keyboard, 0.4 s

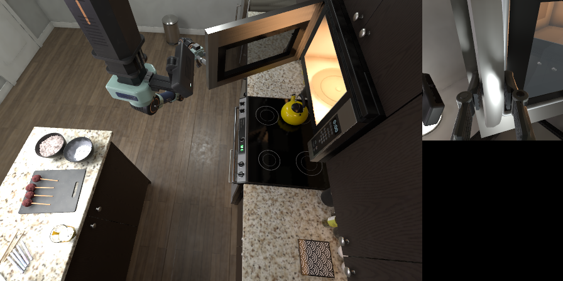R -14 786 896, 61 -13 -78, 79 1 62, 26. Base. Camera 2277, 0 89 46, 100 0 0

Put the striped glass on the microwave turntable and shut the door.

> a22 w80 e3 x26
